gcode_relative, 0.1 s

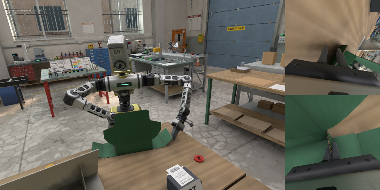R 464 -112 850, 56 1 -83, 2 -100 0, 2. L 439 282 852, 42 -58 -69, 39 -57 72, 27. Base. Camera 1390 -75 1541, -93 16 -34, 18 98 -5

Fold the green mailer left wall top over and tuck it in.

T1 G91 G1 X0.0 Y0.0 Z0.0 A0.0 B0.0 C0.0 S0.0
T2 G91 G1 X1.9 Y-7.1 Z9.9 A0.2 B-1.8 C-2.2 S39.2
